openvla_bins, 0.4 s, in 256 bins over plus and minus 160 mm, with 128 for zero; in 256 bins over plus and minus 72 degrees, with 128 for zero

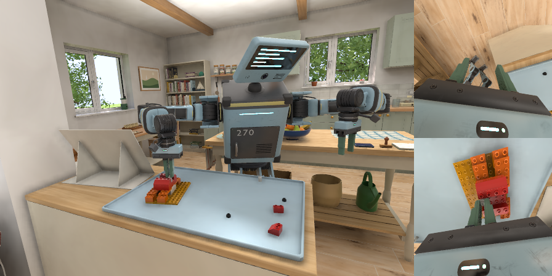R -151 147 870, 5 98 21, -98 1 19, 8. L 562 49 866, 6 98 20, -85 15 -50, 60. Base. Camera 407, -5 -98 -21

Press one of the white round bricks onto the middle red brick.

129 135 129 128 128 128 0 128 128 128 128 128 128 138 128 128 128
